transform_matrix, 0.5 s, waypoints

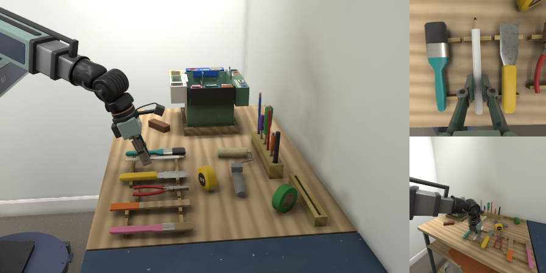R 572 -267 42, 34 0 -94, 2 -100 1, 13. Base. Camera 644 -1292 560, 8 91 -41, 100 -9 0
matrix: 0.941 0.021 0.339 0.572 0.023 -1.000 -0.002 -0.267 0.338 0.009 -0.941 0.042; gripper: 0.013
base: 0.000 0.000 0.000

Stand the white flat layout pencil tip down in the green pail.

matrix: 0.857 0.352 0.376 0.623 0.448 -0.870 -0.206 -0.220 0.255 0.345 -0.903 0.128; gripper: 0.000
